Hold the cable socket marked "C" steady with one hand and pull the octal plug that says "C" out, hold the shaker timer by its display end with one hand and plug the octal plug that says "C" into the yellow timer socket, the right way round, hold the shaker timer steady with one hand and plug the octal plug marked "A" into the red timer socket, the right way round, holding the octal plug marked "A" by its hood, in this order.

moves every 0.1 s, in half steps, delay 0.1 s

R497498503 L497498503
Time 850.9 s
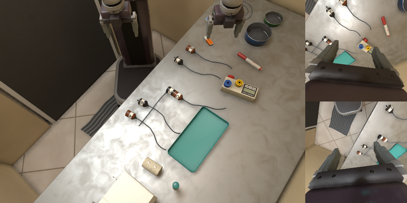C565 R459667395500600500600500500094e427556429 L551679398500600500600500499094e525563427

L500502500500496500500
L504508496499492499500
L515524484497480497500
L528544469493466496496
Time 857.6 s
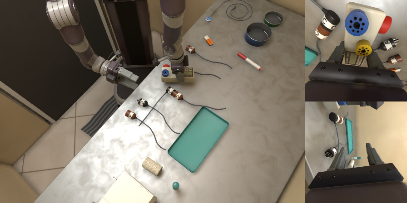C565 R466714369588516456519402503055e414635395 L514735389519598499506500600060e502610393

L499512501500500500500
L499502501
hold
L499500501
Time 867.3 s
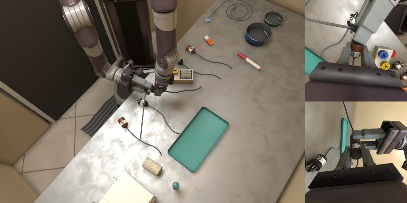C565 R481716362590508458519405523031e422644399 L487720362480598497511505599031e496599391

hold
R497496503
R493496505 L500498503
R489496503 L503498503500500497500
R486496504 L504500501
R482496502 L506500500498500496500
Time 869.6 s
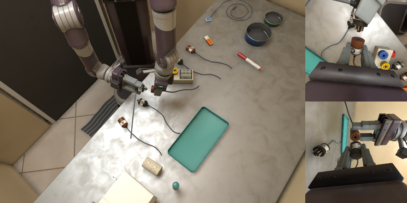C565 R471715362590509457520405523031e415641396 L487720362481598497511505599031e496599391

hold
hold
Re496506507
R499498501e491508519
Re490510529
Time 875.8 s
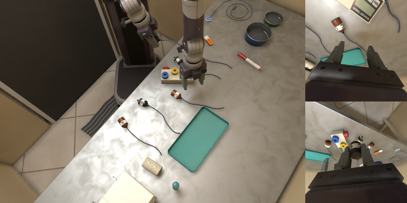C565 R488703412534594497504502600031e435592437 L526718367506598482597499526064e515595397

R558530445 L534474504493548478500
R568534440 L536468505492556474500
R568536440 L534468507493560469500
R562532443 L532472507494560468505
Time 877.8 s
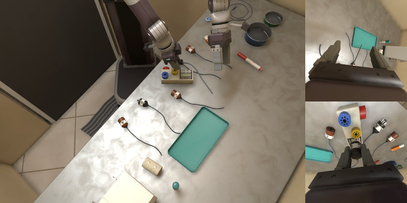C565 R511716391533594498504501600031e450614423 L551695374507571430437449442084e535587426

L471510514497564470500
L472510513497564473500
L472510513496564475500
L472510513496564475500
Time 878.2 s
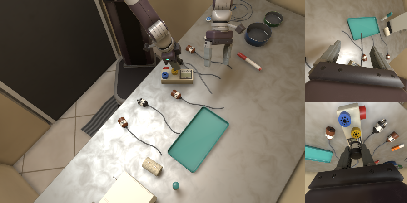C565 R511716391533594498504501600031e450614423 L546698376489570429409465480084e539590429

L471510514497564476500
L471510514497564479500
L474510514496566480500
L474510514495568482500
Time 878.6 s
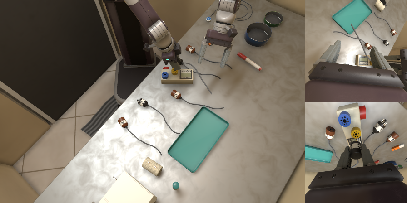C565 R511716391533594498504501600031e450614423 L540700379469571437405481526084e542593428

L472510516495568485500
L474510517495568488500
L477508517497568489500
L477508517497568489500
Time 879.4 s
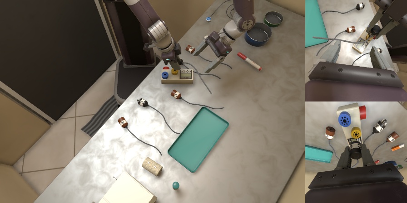C565 R511716391533594498504501600031e450614423 L531705386437576482471498596084e542601418

L487504515500552497500
L489504509499534499500
L493506505499518499500
L493510505
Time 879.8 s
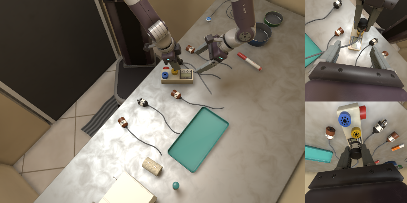C565 R511716391533594498504501600031e450614423 L529706388436577503504500600084e540604413

L493524505
L492540503
L490550502
L489550501
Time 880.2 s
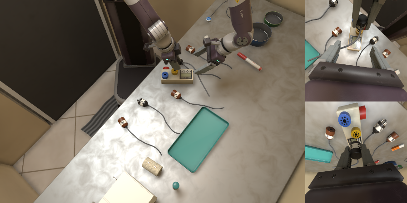C565 R511716391533594498504501600031e450614423 L528713388436577504506500600084e540611412

L490540502
L493526502
L494512503
hold
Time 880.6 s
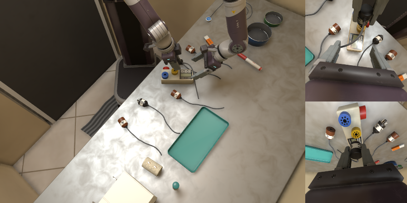C565 R511716391533594498504501600031e450614423 L527721388436577504506499600084e540616412

hold
L499498501
hold
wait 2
L507498501
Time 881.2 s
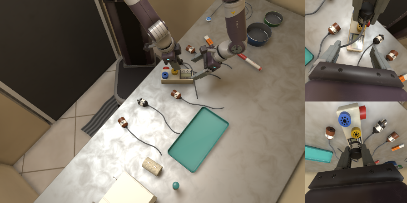C565 R511716391533594498504501600031e450614423 L526721388436577504506500600084e540616412

L520498502
L534502501
L543508501
L536510502
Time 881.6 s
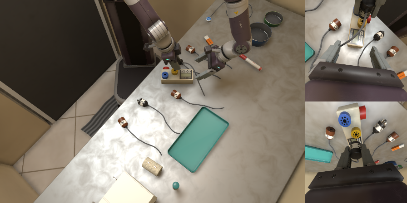C565 R511716391533594498504501600031e450614423 L533722388436577504506500600084e543620413

L520510502
L509506502
hold
hold
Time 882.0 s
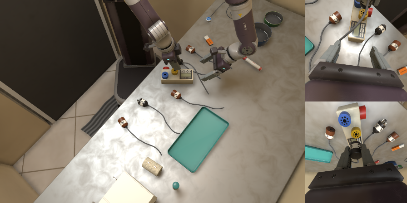C565 R511716391533594498504501600031e450614423 L537724388436577504506500600084e544623414

hold
hold
hold
hold
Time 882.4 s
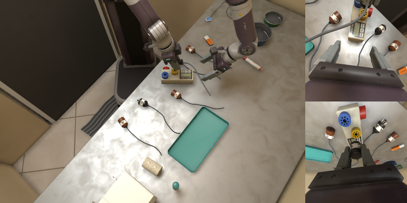C565 R511716391533594498504501600031e450614423 L537724388436577504506500600084e544623414

hold
hold
hold
hold
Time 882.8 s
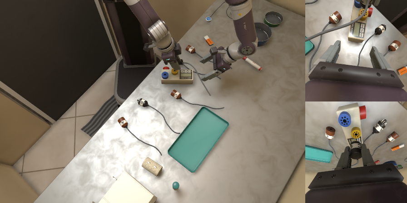C565 R511716391533594498504501600031e450614423 L537724388436577504506500600084e544623414

hold
hold
L496498502
L489502501
L477508501
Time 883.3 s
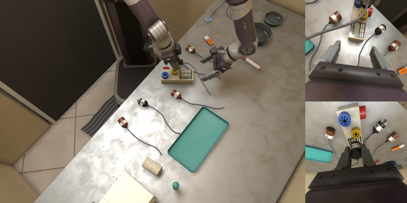C565 R511716391533594498504501600031e450614423 L536724388436577504506500600084e544623414

L459518504501498501500
L444528506
L444532503
L452532502499500501500
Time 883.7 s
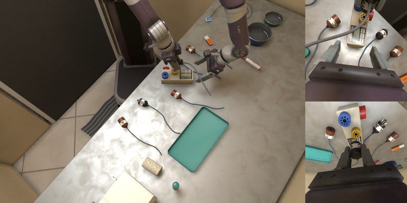C565 R511716391533594498504501600031e450614423 L527729388436576504505499600084e540626411

L462530503
L470528503
L475526504
L476524503
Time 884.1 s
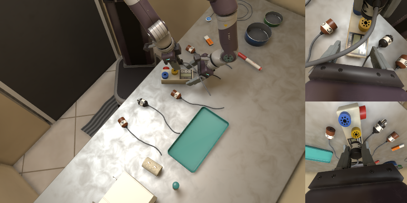C565 R511716391533594498504501600031e450614423 L520736389435576504505499600084e537631410

L482516502
L487510502
hold
hold
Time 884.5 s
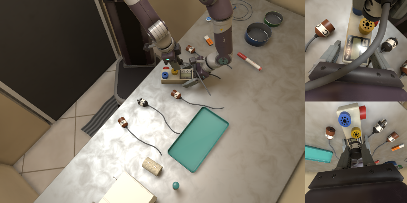C565 R511716391533594498504501600031e450614423 L517740389435576504505499600084e536633410

hold
L499498501500500500460
L499498501500500500460
L497498503500500500460
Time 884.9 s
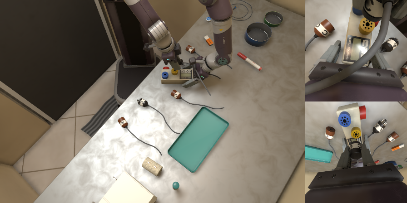C565 R511716391533594498504501600031e450614423 L517740389435576504505499600064e536633410

L499498501500500500490
R497502503501500501500 L499498501500500500490
R495506506503500503500 L499498501500500500490
R496506507503500503500
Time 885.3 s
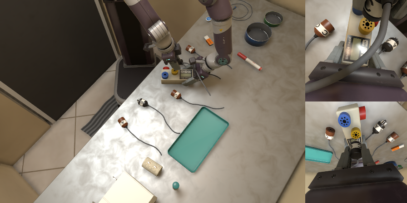C565 R510716391532595499504500600031e450615423 L517740389435576504505499600064e536633410

R499502504
hold
hold
hold
R492506503
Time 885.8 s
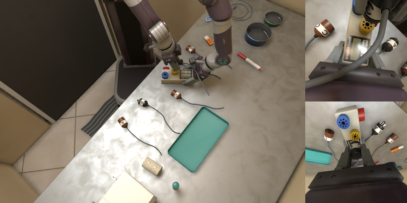C565 R510717392532595500504499600031e450616423 L517740389435576504505499600064e536633410

R488514505499500499500
R489516503
R494512503
R497506503
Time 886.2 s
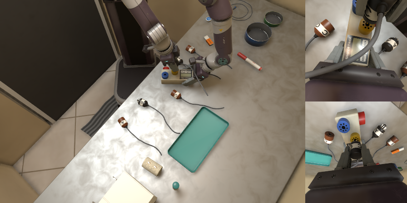C565 R509721392532595499504500600031e449617423 L517740389435576504505499600064e536633410

hold
hold
R497502503500498497500
R499504501
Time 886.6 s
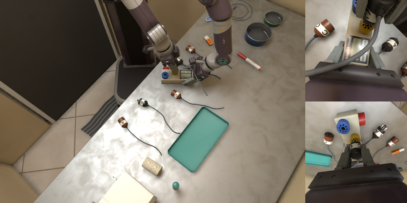C565 R509721392532595499504500600031e450618423 L517740389435576504505499600064e536633410

R499504501
R499504501
R500504503
R500502503
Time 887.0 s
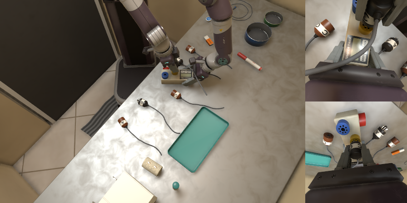C565 R509722392533594499503500600031e449619423 L517740389435576504505499600064e536633410

R499502501
R499502501
hold
hold
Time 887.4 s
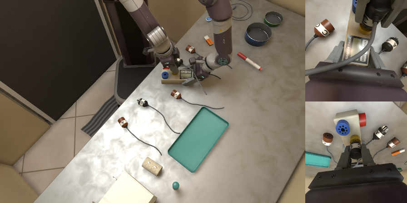C565 R509723392533594499503500600031e449620423 L517740389435576504505499600064e536633410

R499502501
R499506501
R499510501
R499512501
hold
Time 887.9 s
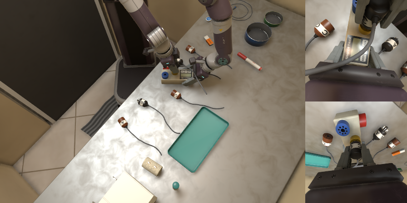C565 R509724392533594500503500600031e450621423 L517740389435576504505499600064e536633410

hold
R499512501500500500500
R499518501
R499522501
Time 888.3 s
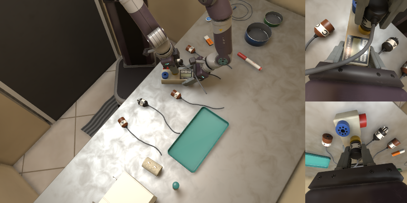C565 R509724392533594500502499600031e450622423 L517740389435576504505499600064e536634410

R500528503499500501500
R497530503
R497532503
hold
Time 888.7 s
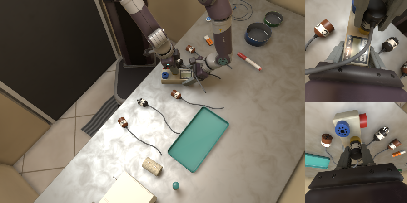C565 R510726392533594500502500600031e450623423 L517740389435576504505499600064e536634410

hold
hold
R496518502500500500500
R497508503
R497500503500500500500
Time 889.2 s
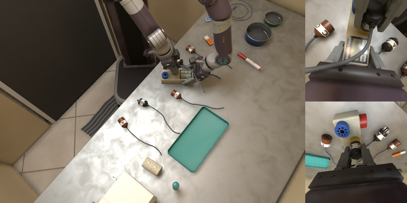C565 R509726392534594500502499600031e450623423 L517739389435576504505500600064e536633410

R497494503
hold
R497492503 L499500501501498499500
hold
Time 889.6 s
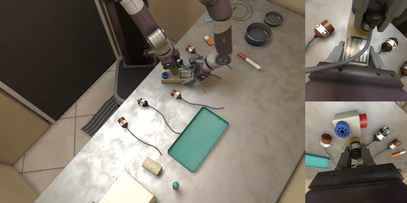C565 R510726392533594500502500600031e450623423 L517739389435576504505500600064e536633410

hold
L497498503500500500500
hold
R499494501499500499500 L499498501
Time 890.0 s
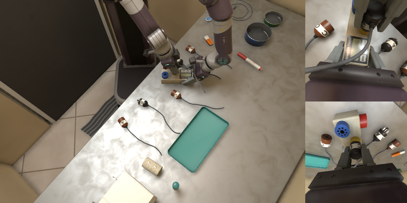C565 R509726393533594500501499600031e450622423 L517739389434575504505499600064e536633410

hold
hold
hold
L499498501499500499520
hold
